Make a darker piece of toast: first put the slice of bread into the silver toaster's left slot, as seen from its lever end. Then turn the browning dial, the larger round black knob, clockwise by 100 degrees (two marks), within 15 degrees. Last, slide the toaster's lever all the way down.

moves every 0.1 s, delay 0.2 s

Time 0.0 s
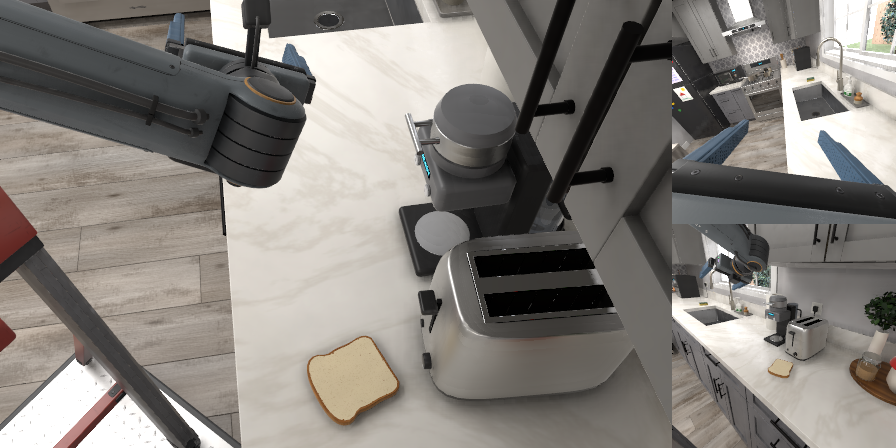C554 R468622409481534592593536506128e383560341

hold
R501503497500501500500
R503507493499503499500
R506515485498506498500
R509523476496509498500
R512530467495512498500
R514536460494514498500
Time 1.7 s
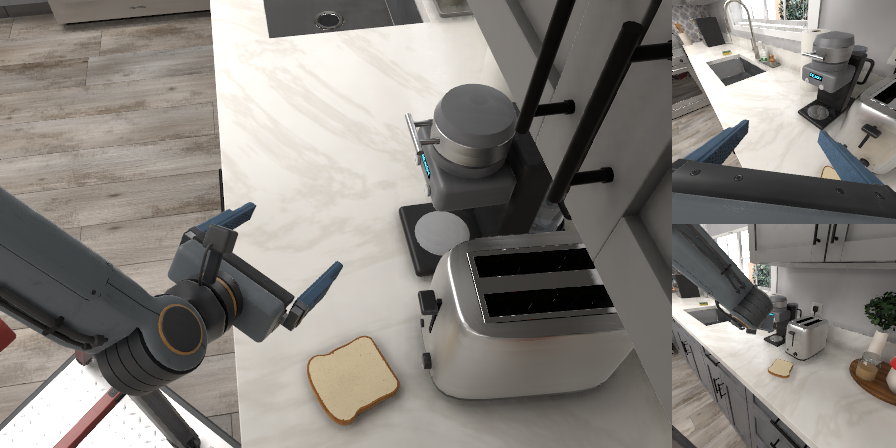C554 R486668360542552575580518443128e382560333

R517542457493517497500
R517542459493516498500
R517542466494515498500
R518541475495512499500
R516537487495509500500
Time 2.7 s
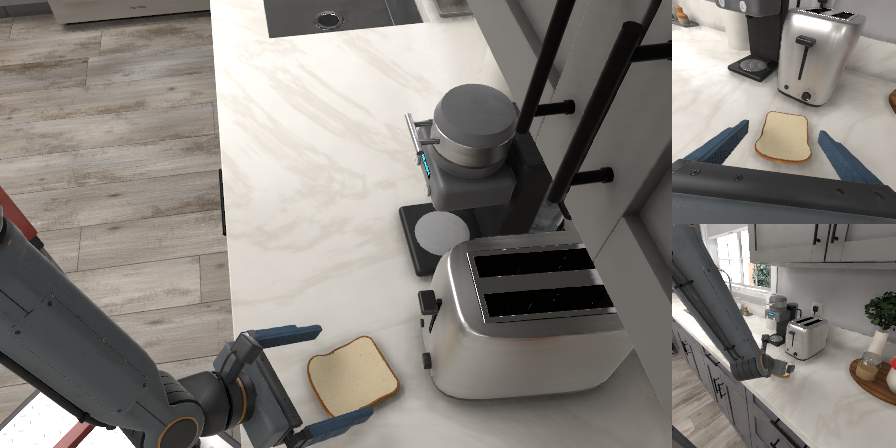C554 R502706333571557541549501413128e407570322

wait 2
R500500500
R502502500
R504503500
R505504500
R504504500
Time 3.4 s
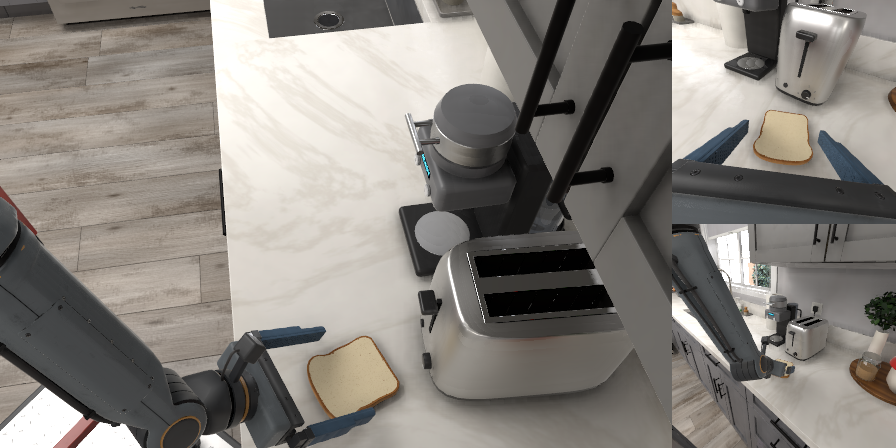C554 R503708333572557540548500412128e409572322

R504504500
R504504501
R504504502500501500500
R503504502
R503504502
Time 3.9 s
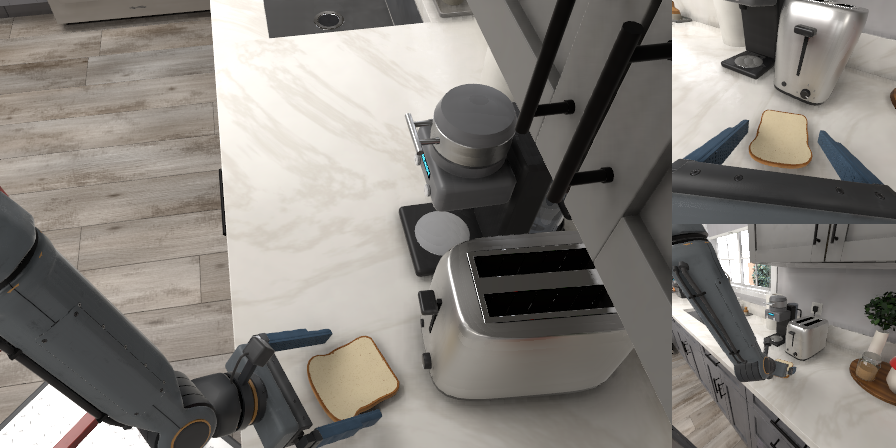C554 R505710333572557540548500412128e412574321

R503505501
R503505501
R502504500
R501504500
R500504500
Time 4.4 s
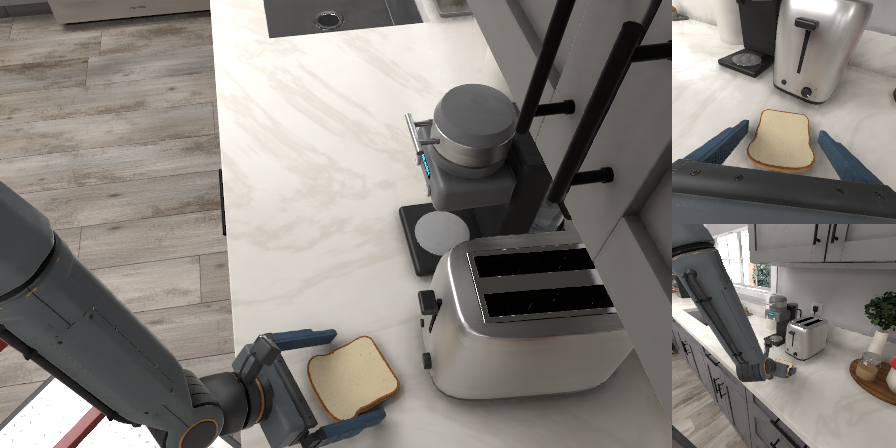C554 R507712335572557539548500412128e415575321

R500505500
R500500500
hold
hold
hold
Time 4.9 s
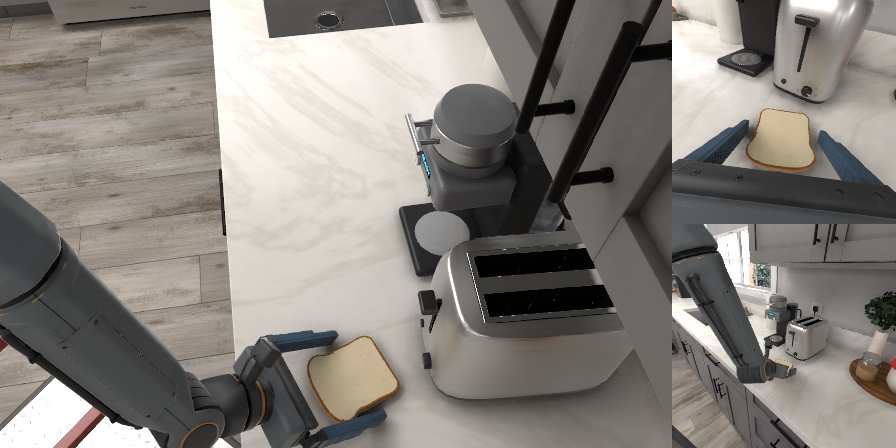C554 R507713335572557539548500412128e416576321

hold
hold
R500500500500500500463
R500499500
hold
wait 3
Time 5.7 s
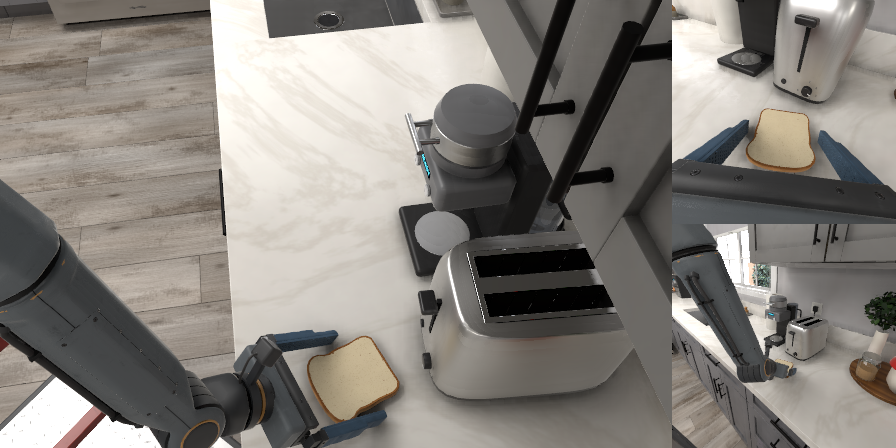C554 R507713335572557539548500412128e416576321

R500500500500500500497
hold
hold
R495500500500497500500
R489500499500494500500
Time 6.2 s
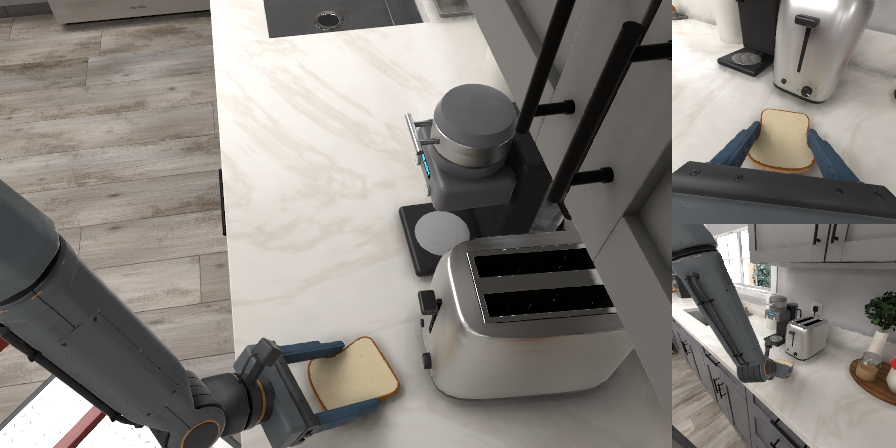C554 R507713335572557539548500412088e416576321

R482499497500488500500
R477499498500481500503
R473500497500475500500
R472500497501471500500
R471500496501468500500
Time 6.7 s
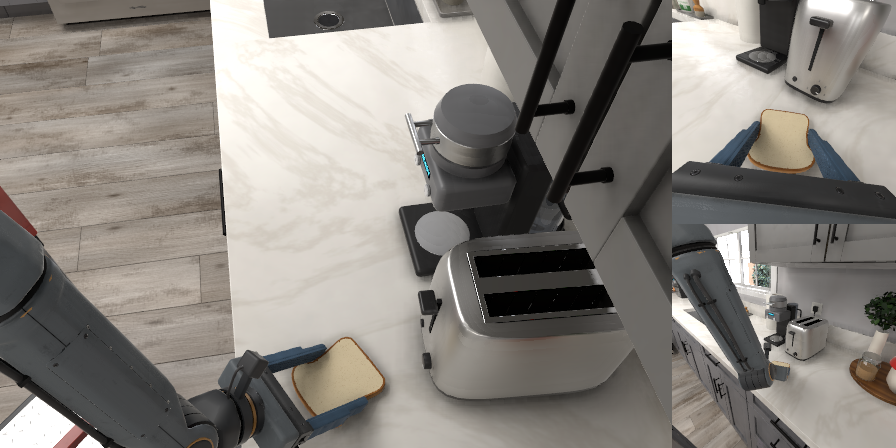C554 R501713334565557550561499421088e414576316

R471500496500468501500
R471500496500468501497
R471500496500469501500
R471501495500469501500
R471500496500470500496
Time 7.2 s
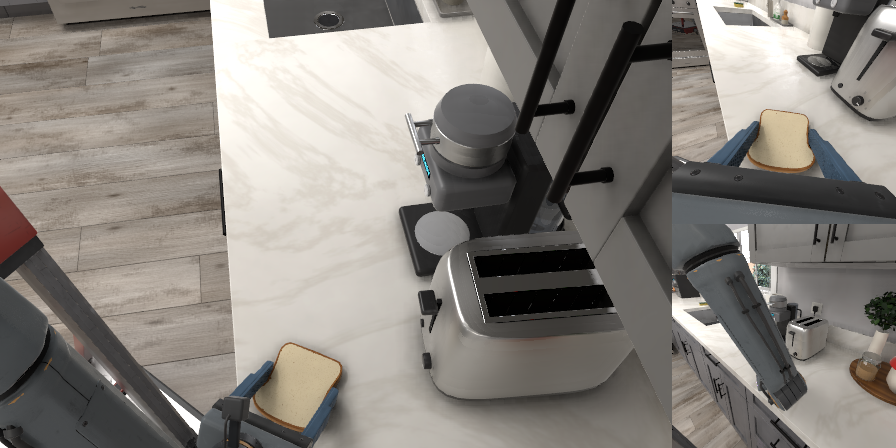C554 R487713332534557575591499459091e417582306

R473500496501474500500
R475499496501479501503
R482500497500486501500
R488500499500492500500
hold
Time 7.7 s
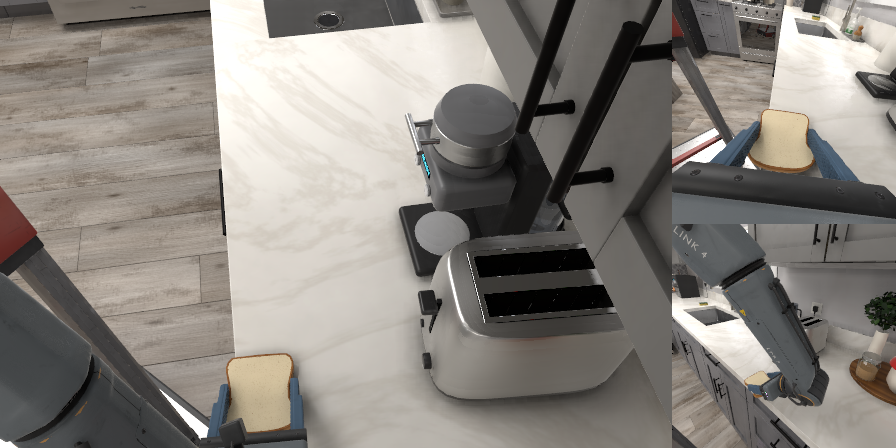C554 R472713330494557582600500508087e423588304

hold
R500500500
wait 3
R500500500500500500522
hold
hold
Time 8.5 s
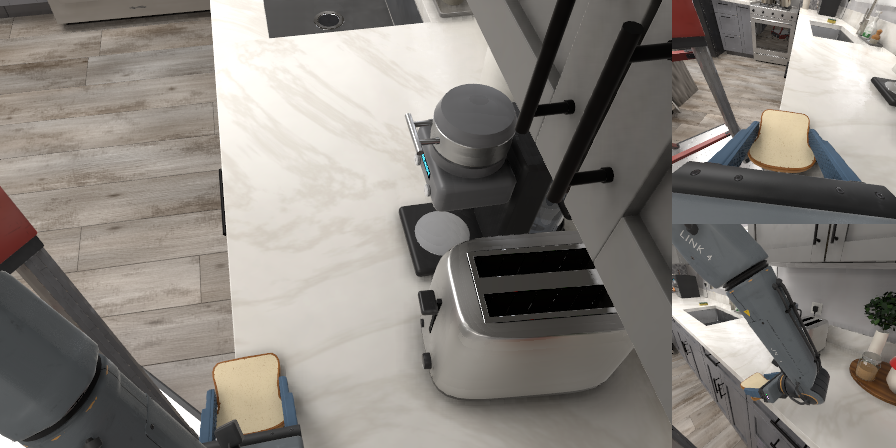C554 R468713330485557581598500518091e424588304

hold
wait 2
R500497500500500499500
R500494500500500497500
R498490500501501493500
R495487499502501488500
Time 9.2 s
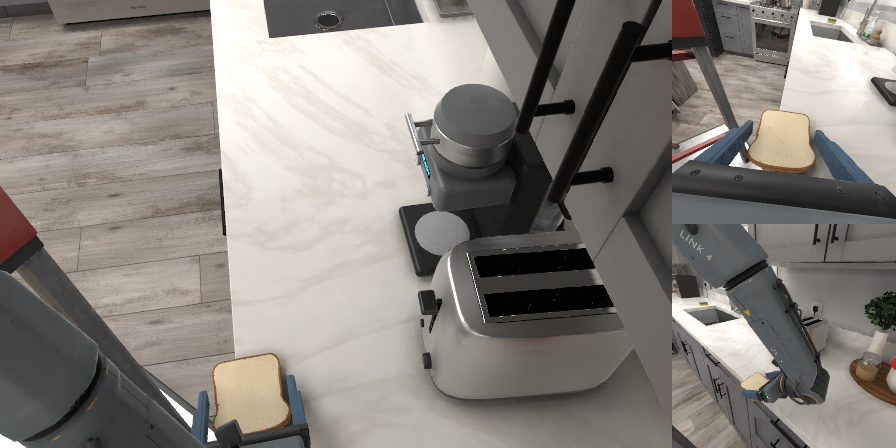C554 R468713330485557581598499518113e423588304

R489486497504500482500
R482490495505500476500
R477495493506500472500
R475497493506501470500
R475498494505500470500
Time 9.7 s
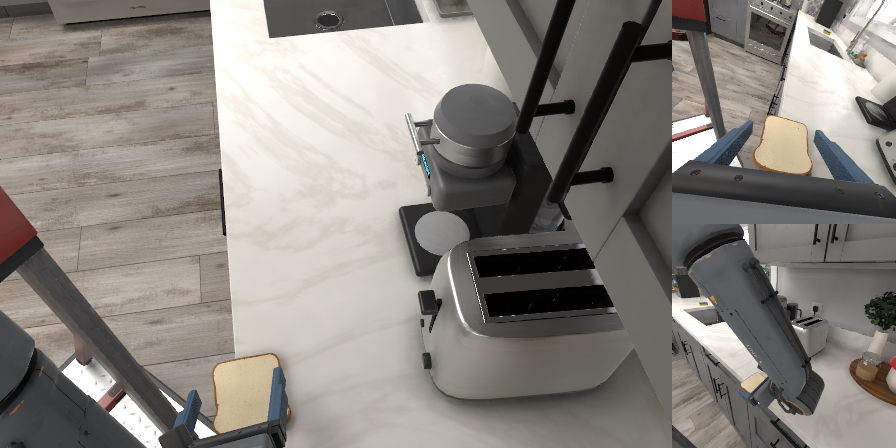C554 R464707328501555583595473517113e414581303

R475497494505500471500
R480498495504500475500
R486499496503500482500
R492499498502500489500
R496500499
